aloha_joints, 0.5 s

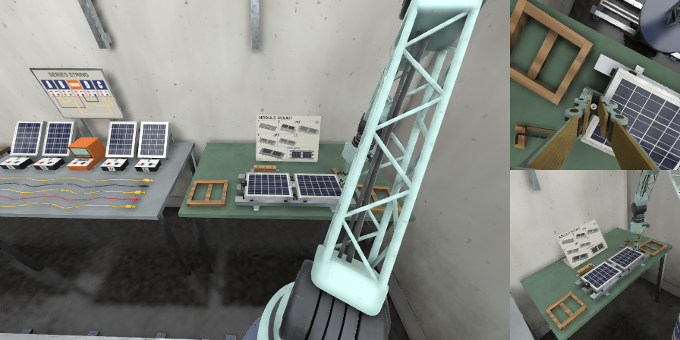R joints 69 41 112 0 25 -46, 291 -674 913, 1 -2 -100, 39 92 -2, 16. Torso joints 166. Base. Camera 45 155 1605, 59 -49 -64, -64 -77 0
[1.201, 0.722, 1.954, -0.001, 0.442, -0.805, 0.09, 0.166, 0.000, 0.000, 0.000]

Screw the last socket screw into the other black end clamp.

[1.205, 0.740, 1.903, 0.009, 0.495, -0.813, 0.08, 0.166, 0.000, 0.001, 0.002]
